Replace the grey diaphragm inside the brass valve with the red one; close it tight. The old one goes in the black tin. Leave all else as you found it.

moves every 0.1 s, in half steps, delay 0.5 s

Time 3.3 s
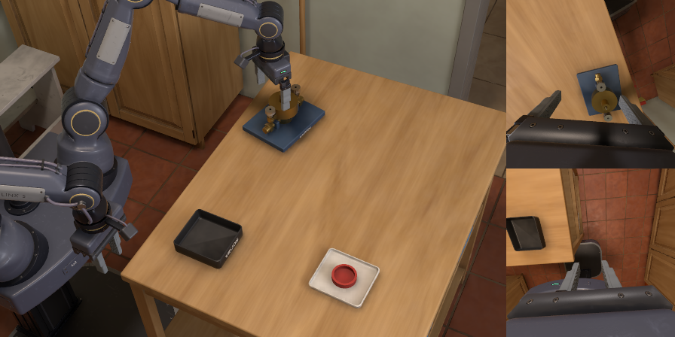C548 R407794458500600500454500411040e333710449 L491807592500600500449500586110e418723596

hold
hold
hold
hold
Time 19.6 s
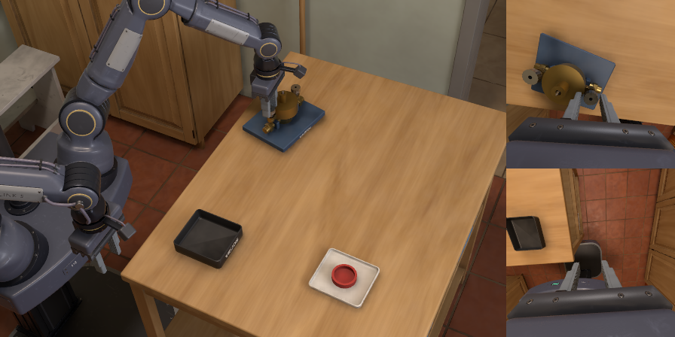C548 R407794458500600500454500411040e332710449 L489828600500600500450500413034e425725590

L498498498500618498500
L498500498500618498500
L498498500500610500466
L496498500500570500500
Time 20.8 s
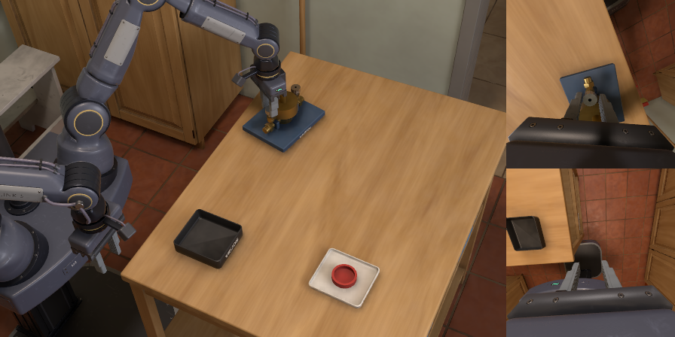C548 R407794458500600500454500411040e332710449 L489828600500600500451500587025e422727600

L498498502500380500500
L498498502500378500500
L496498502500382500500
L496498502500380500500
L496498502500378500500
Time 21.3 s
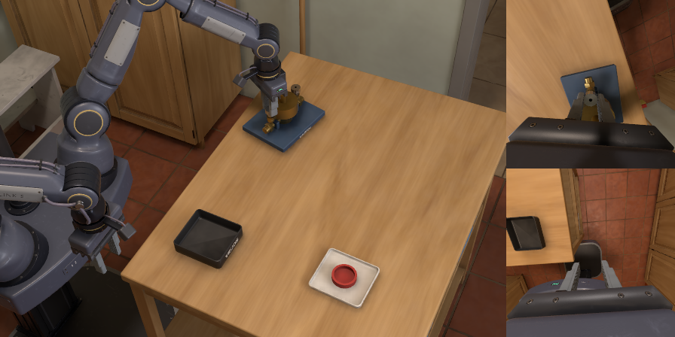C548 R407794458500600500454500411040e332710449 L489828600500600500448500585024e422727599

L496498502500380500500
L496498502500380500500
L496498502500380500500
L496498502500380500500
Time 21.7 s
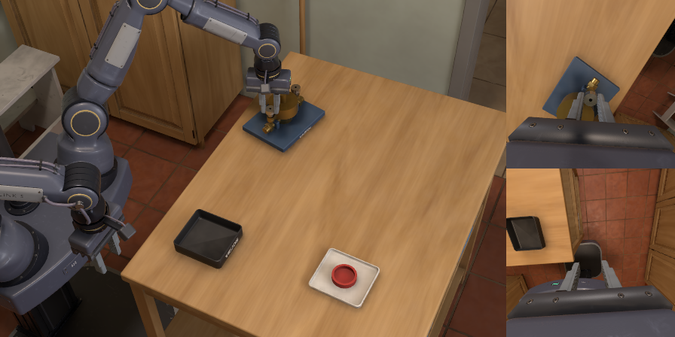C548 R407794458500600500454500411040e332710449 L489828600500600500401500516024e423726595

L496498502500380500500
L496498502500382500500
L496498500500378500500
L496498500500378500500
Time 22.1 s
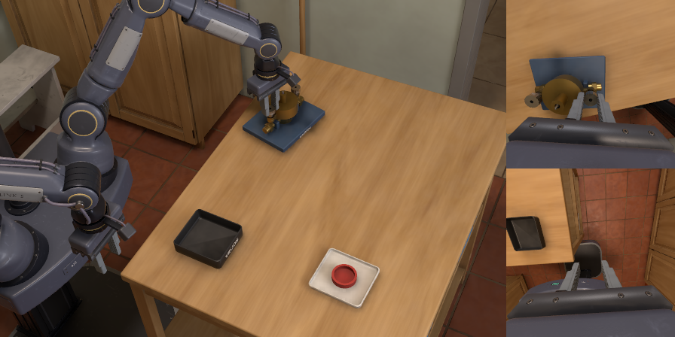C548 R407794458500600500454500411040e332710449 L489828600500600500434500425024e424725591

L496498500498380500500
L496498500498380500500
L496498500500380500500
L496498500500380500500
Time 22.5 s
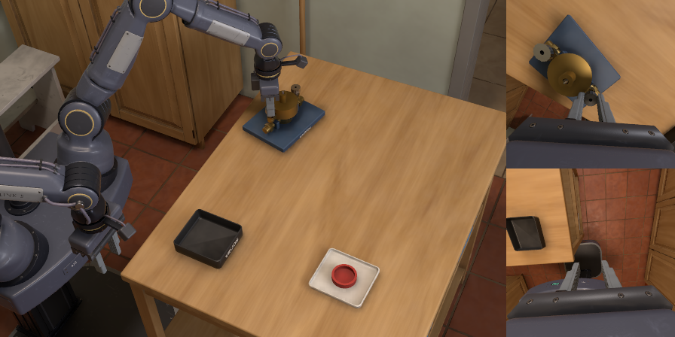C548 R407794458500600500454500411040e332710449 L489828600500600500515500401024e426724586

L496498500500382500500
L496498500500382500500
L496496500500382500500
L496496500500382500500
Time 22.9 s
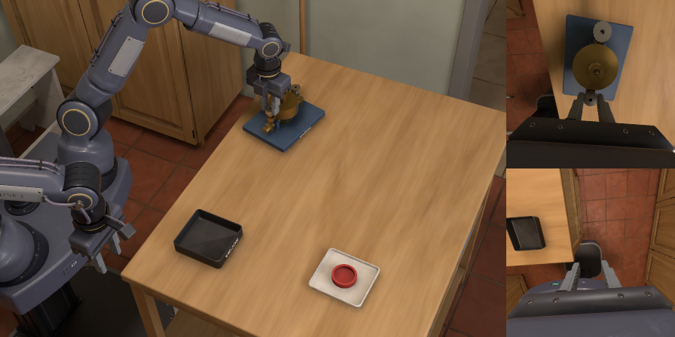C548 R407794458500600500454500411040e332710449 L489828600500600500587500450024e427724581

L498496500500382500500
L498494500500382500500
L498494500500378500500
L498494500500382500500
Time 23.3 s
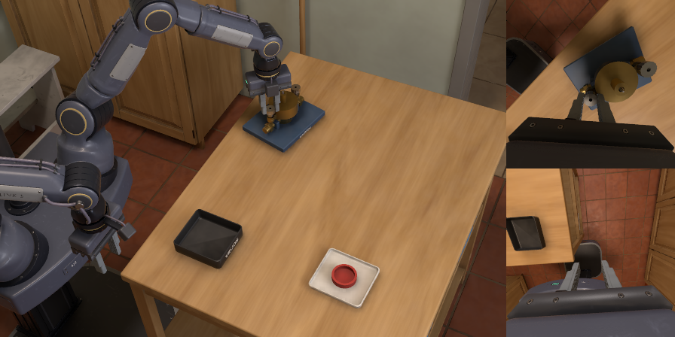C548 R407794458500600500454500411040e332710449 L489828600500600500593500536024e429724575

L498496500500390500500e519520450
L498496500500432500500
L498498500502476500500
hold
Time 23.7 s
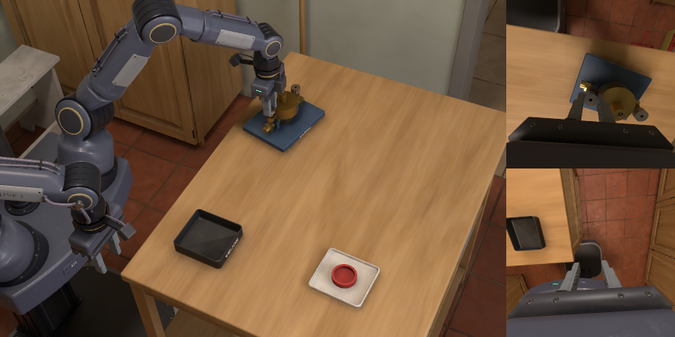C548 R407794458500600500454500411040e332710449 L489828600500600500531500595024e431726567

hold
L498486500e499500492
L496474502500504500500e497498488
L490470503500524500500e489490493
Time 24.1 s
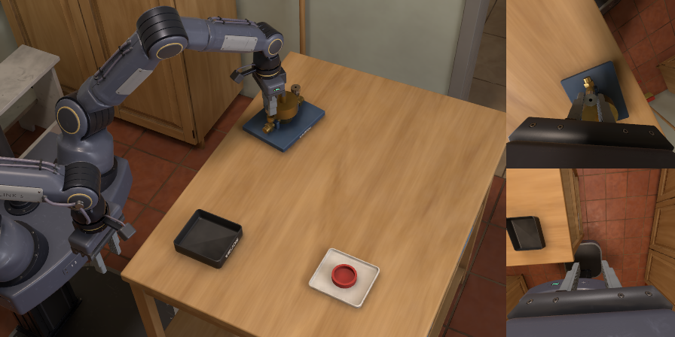C548 R407794458500600500454500411040e332710449 L489827600500600500459500591024e435729558

L477474510500550500500e479480510
L452486521500578500500e460464536
L433504530500600500500e449456565
L446538523498614500500
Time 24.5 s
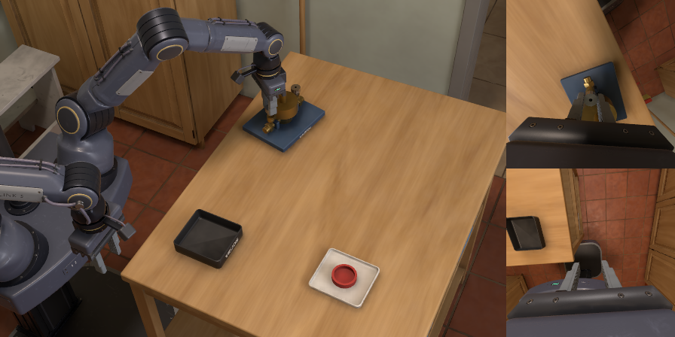C548 R407794458500600500454500411040e332710449 L489826600500600501457499590024e435729557

L475566510500606500500
L492576503502570500500
L496568500500532500500
L496544500
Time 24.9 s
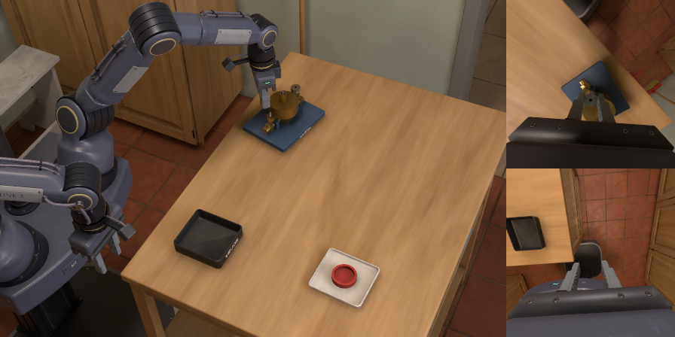C548 R407794458500600500454500411040e332710449 L485821601500600501482499598024e429724560

L496524500500502500512
L498510500
hold
hold
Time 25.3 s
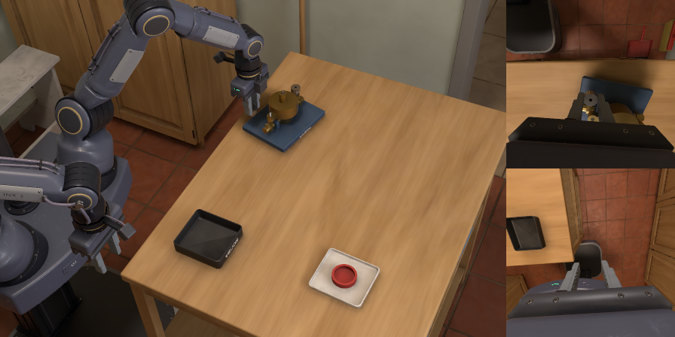C548 R407794458500600500454500411040e333710449 L476834605500600500559500581024e428723571

hold
hold
hold
hold
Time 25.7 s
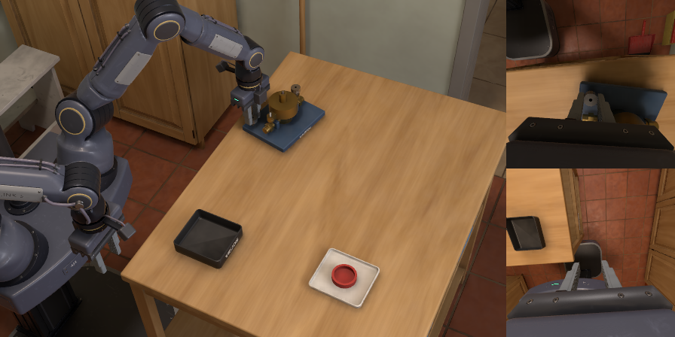C548 R407794458500600500454500411040e332710449 L476841605500600500562500578024e432727572

L498476500
L498456500500506498500
L498448500500536498500
L496450500500570500500
L498456500500594500500
L498462500500604500500
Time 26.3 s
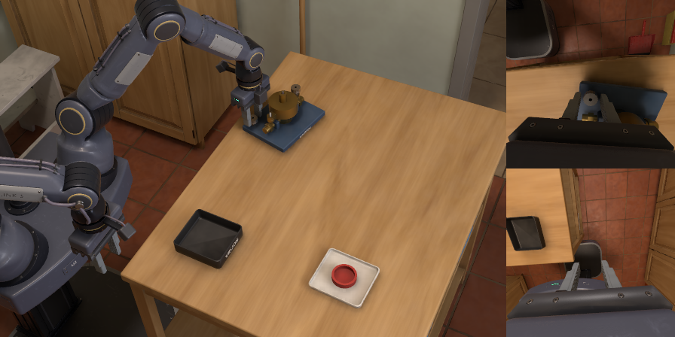C548 R407794458500600500454500411040e333710449 L476841605500600500562500579036e432727572

L500462500500608500500
L498462500500610500500
L500466500500608500500
L502468502500610500500
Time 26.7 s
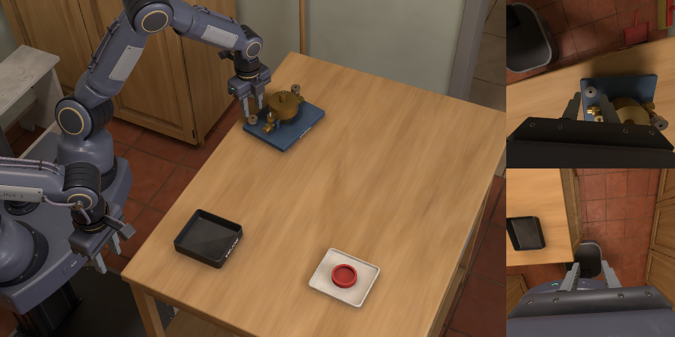C548 R407794458500600500454500411040e333710449 L476832605501600500575499566036e425721574

L508472505500608500500
L511478507500610500500
L517484510502608500500
L521490512502610500500
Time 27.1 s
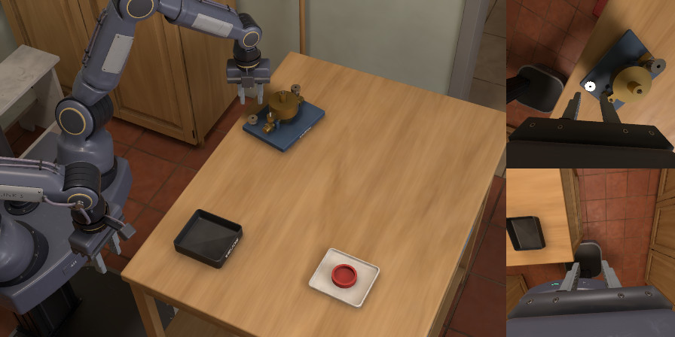C548 R407794458500600500454500411040e333710449 L476823605501600500599499484036e418718581

L525494514500612500500
L527498515500610500500
L529498515500610500500
L531498515500610500500
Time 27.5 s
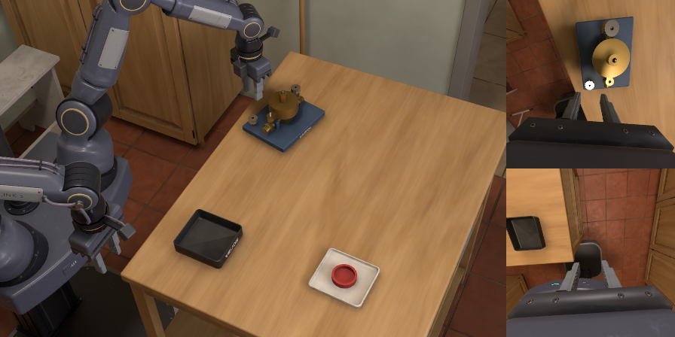C548 R407794458500600500454500411040e333710449 L478817606500600499556499417036e415717585

L530498517500612500500
L528498517500610498500
L529498515500610498500
L531498515500610500500
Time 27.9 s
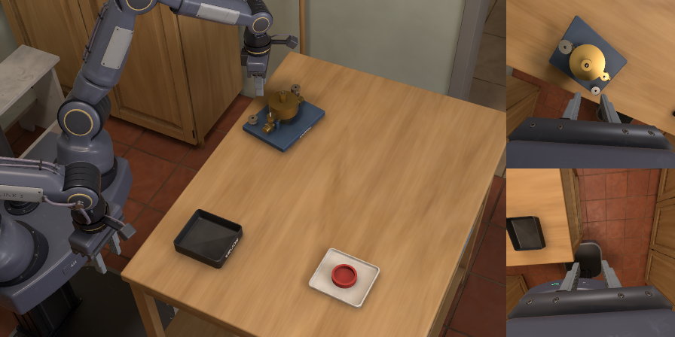C548 R407794458500600500454500411040e333710449 L484816609499600500477500403036e419720588

L531498515500608500500
L530498517500610498500
L528498517500612498500
L529498515500612500500
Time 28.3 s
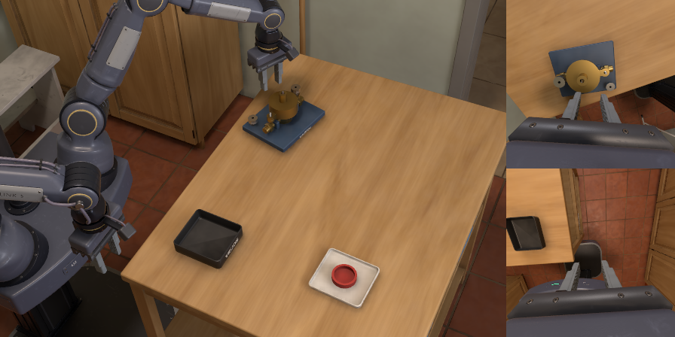C548 R407794458500600500454500411040e333710449 L491816613499600500413499451036e423724592

L529498513500608500500
L527498513500600498500
L517500510500570498500e504530539
L510500505500544500500e492536560
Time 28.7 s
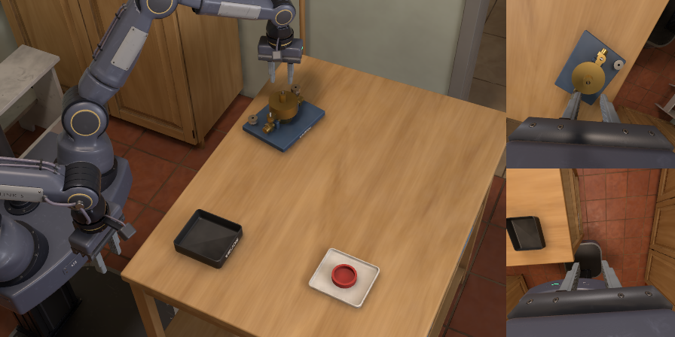C548 R407794458500600500454500411040e332710449 L498816616500600500404499529036e427730596

L504496504500526500500e487542567
L502494502500516498500e491532547
hold
L500496496
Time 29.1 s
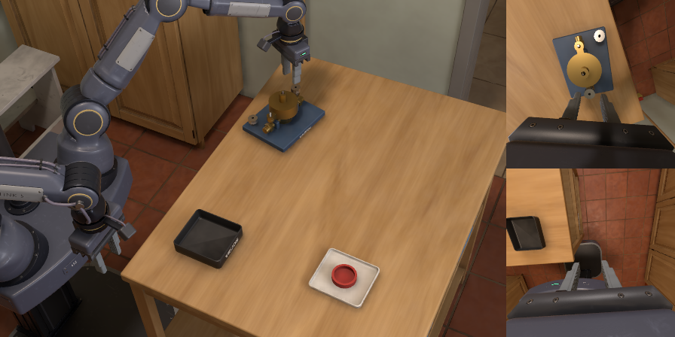C548 R407794458500600500454500411040e332710449 L504816619499600500446500584036e431736601

hold
hold
hold
hold
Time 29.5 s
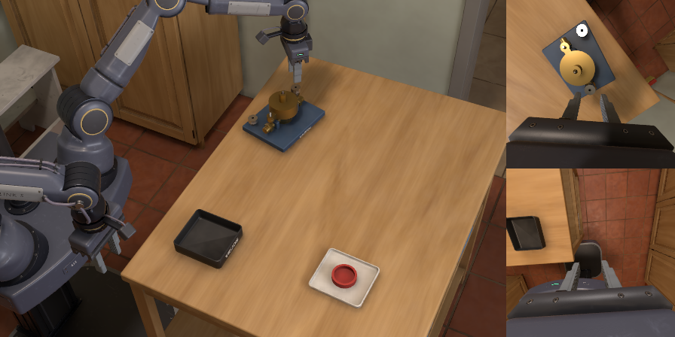C548 R407794458500600500454500411040e332710449 L506816621500600500477500597036e430743613

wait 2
L496514498
L496532498
L496542500
L498542500
L498532498
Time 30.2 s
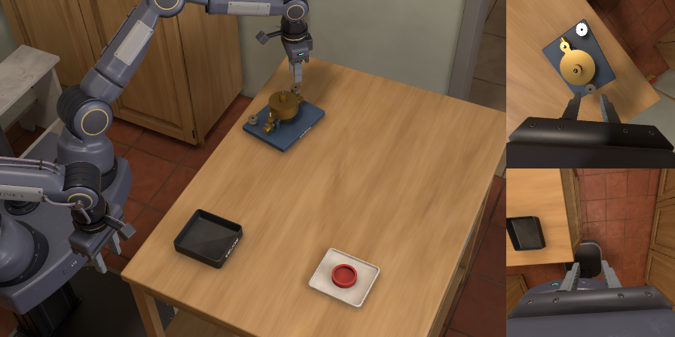C548 R407794458500600500454500411040e332710449 L507816621500600500477500597036e429744613

L496522498500500500464
L496510500
hold
L498498500
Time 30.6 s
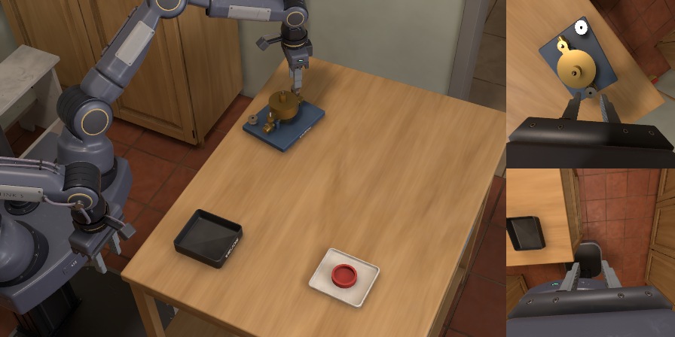C548 R407794458500600500454500411040e332710449 L506821621500600500477500597036e430745614

hold
hold
hold
hold
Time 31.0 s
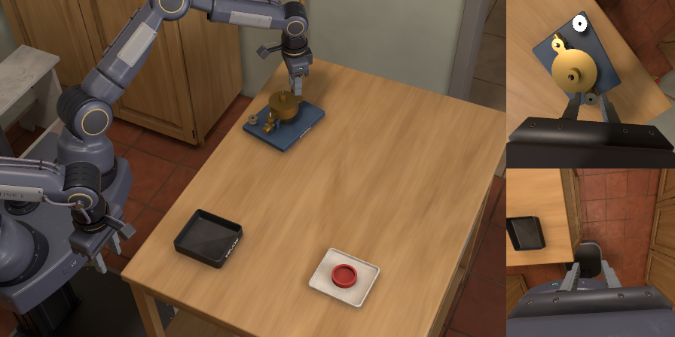C548 R407794458500600500454500411040e332710449 L506828621500600500477500597036e431747614

L498498500500492500500
L498498500500452500500
L496498500500408500500
L496498500500386500500
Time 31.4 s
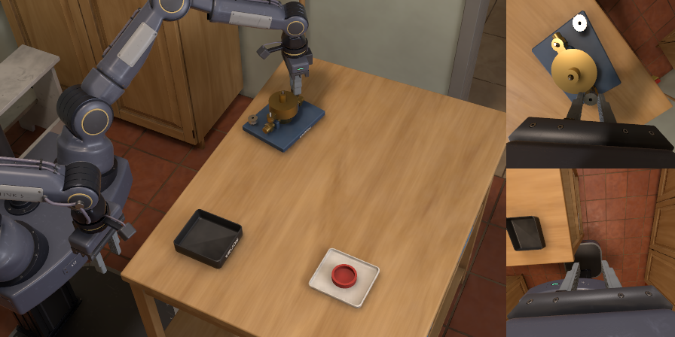C548 R407794458500600500454500411040e332710449 L506828621500600500477500597026e431747614

L496498500500382500500
L496498500500382500500
L496496500500382500500e505494488
L496496500500380500500
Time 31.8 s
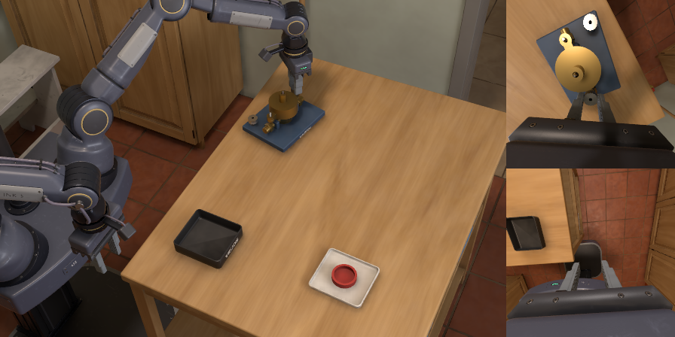C548 R407794458500600500454500411040e332710449 L507828621500600500454500589024e432747614

L496496500500382500500
L496496500500382500500
L496496500500382502500
L496496500500378502500
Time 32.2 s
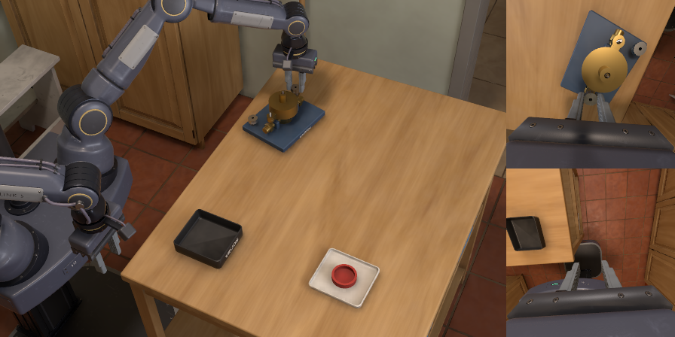C548 R407794458500600500454500411040e332710449 L507828621500600500402500522024e433744610

L496496500500384500500
L496496500500384500500
L496496500500382500500
L496496500500382500500
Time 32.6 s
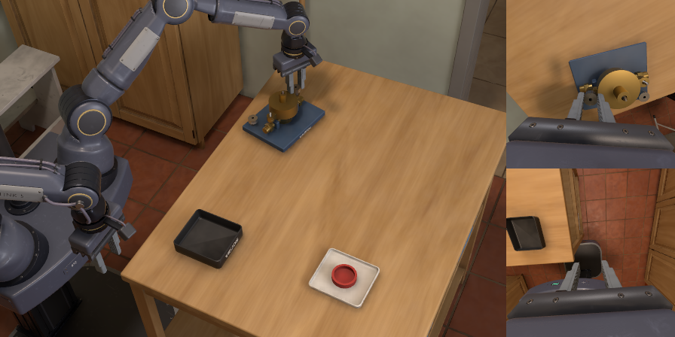C548 R407794458500600500454500411040e332710449 L507828621500600500422500438024e434743607

L496496500500384500500e505498488
L496496500500380500500
L496496498498378500500
L496496498498382500500
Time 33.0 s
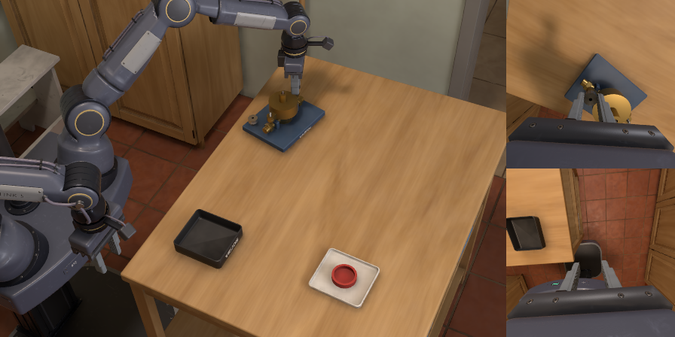C548 R407794458500600500454500411040e332710449 L507828621500600500499500400024e435741603

L496496498500380500500
L496496498500382500500
L496496498500380500500
L496496498500382500500
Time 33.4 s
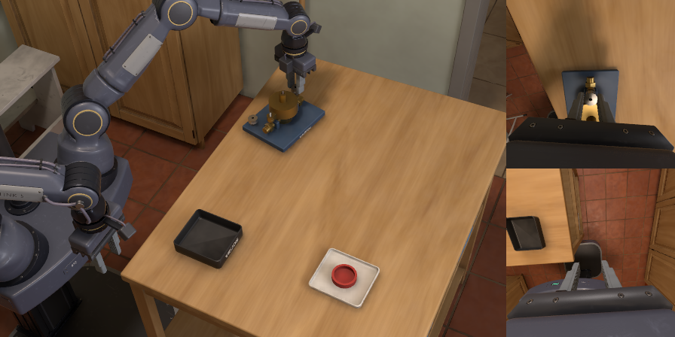C548 R407794458500600500454500411040e332710449 L507828621500600500576500435024e436740599

L496496498500382500500
L496496500500380500500
L496496500500382500500
L496496500500384500500
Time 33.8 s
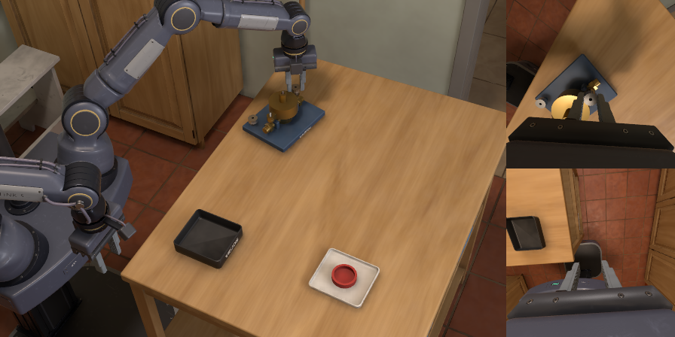C548 R407794458500600500454500411040e332710449 L507828621500600500598500518024e438740595

L496496500500388500500
L496496500500412500500
L496496500500444500500
L496496500500458500500
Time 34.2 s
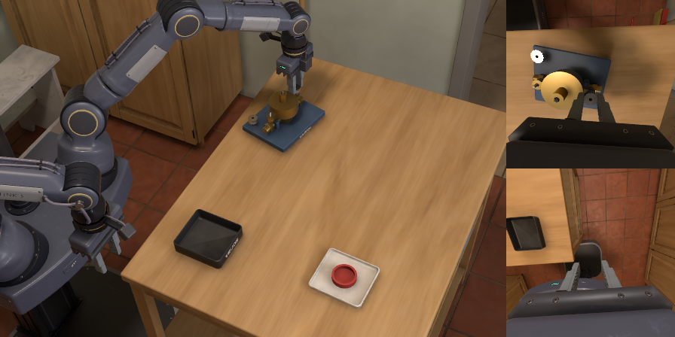C548 R407794458500600500454500411040e332710449 L506828621500600500548500588024e440740590

L496498500500462500500e514510475
L496500500500462502500e530524443
L496498500500464502510e542540422
L496496500500478500500e530534443
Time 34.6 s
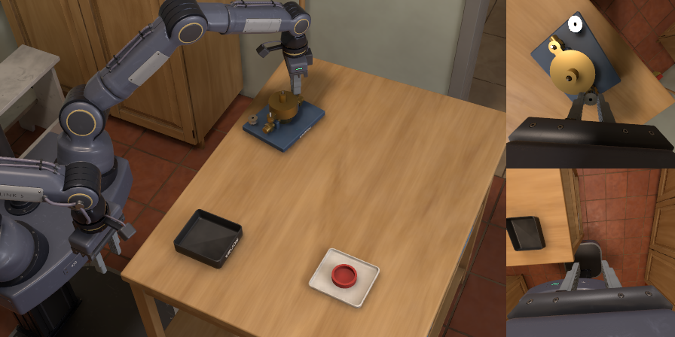C548 R407794458500600500454500411040e332710449 L506828621500600500483500599024e442740586

L496496500502492500500
hold
hold
L498498498
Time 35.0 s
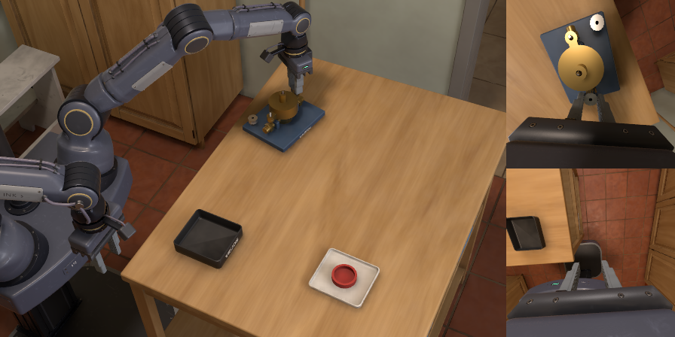C548 R407794458500600500454500411040e332710449 L506828621500600500455500589024e445742579

hold
hold
hold
L498498500500550500500
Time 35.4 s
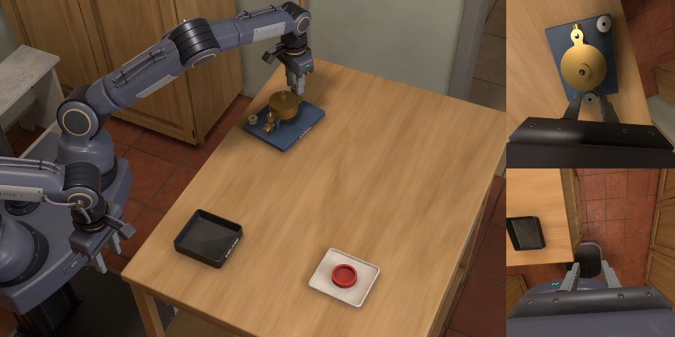C548 R407794458500600500454500411040e332710449 L506828621500600500445500584033e449746572

L498498500500598500500
L498498500500616500500
L498498500500620500500
L496498500500620500500
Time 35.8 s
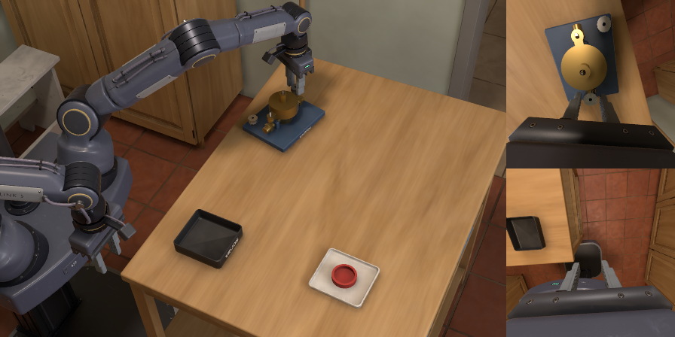C548 R407794458500600500454500411040e332710449 L506828621500600500446500584034e449747572

L496496500500618500500
L498496498498620500500
L498498500498620500500
L498498500500620500500
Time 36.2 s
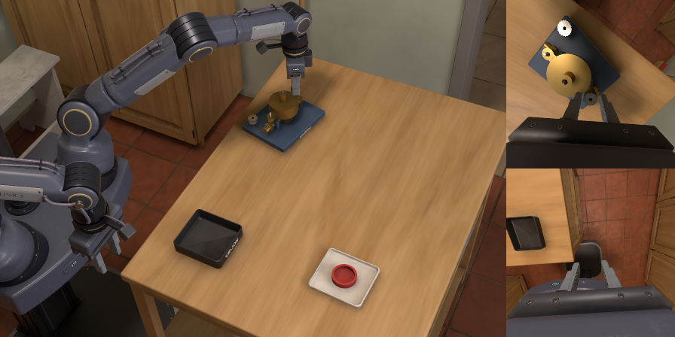C548 R407794458500600500454500411040e332710449 L506828621500600500511500599034e448745575

L496498498500618498500
L498498498500618498500
L498498500500620500500
L498496500500618500500
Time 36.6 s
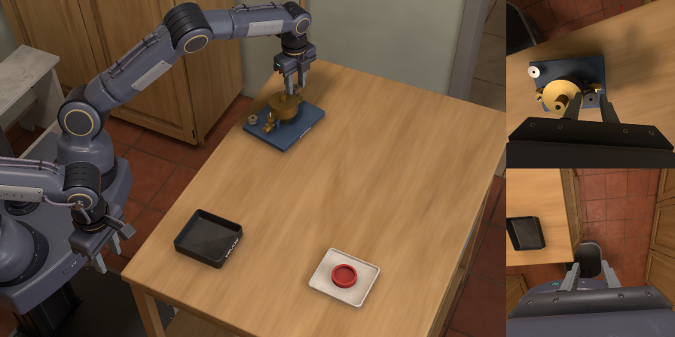C548 R407794458500600500454500411040e332710449 L506828621500600500584500554034e445742580

L496496500500620500500
L496498500500618500500
L498500500500620500500
L498498498500620500500
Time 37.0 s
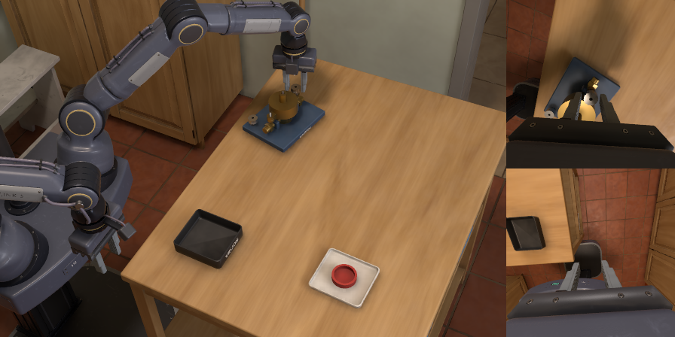C548 R407794458500600500454500411040e332710449 L506828620500600500595500469034e442740585

L496496500500618500500
L496496500500618500500e495500512
L498498500500620500500
L498500498500618500500
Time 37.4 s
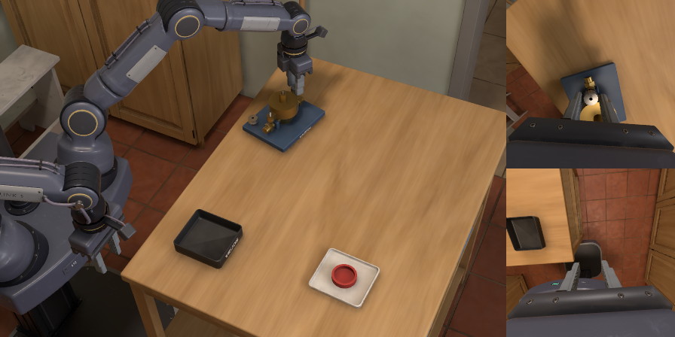C548 R407794458500600500454500411040e332710449 L506828621500600500546500411034e440740590

L498500500500618498500
L498498500500622498500
L496496500500622500500
L498496498500620500500
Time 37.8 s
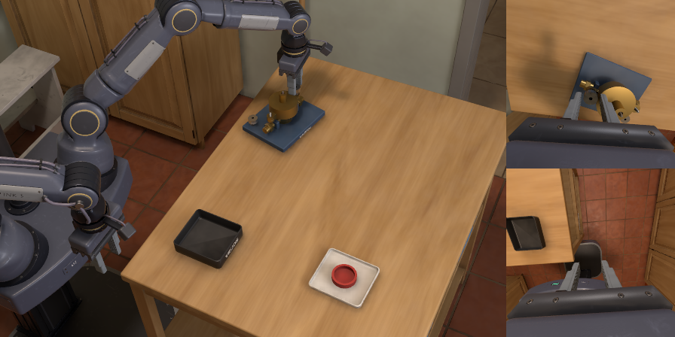C548 R407794458500600500454500411040e332710449 L506828621499600500460499409034e439740594

L498498498500620498500
L498498500500618498500
L498498500500614500500
L498498500500582500500
